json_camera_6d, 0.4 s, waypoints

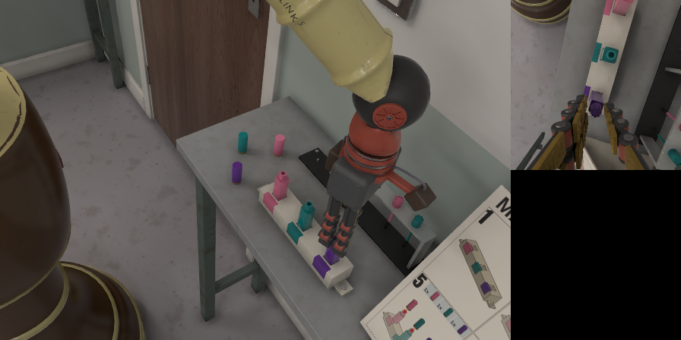R 129 97 749, -7 65 75, 64 -55 53, 23. Base. Camera 729, 7 -65 -76
{"arm": {"position": [0.129, 0.097, 0.749], "rotation": [-0.762, -0.521, 0.384, 0.644, -0.550, 0.532], "gripper": 0.023}, "base": [0.000, 0.000, 0.000]}

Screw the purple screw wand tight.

{"arm": {"position": [0.129, 0.097, 0.749], "rotation": [-0.875, -0.398, 0.275, 0.481, -0.645, 0.594], "gripper": 0.007}, "base": [0.000, 0.000, 0.000]}
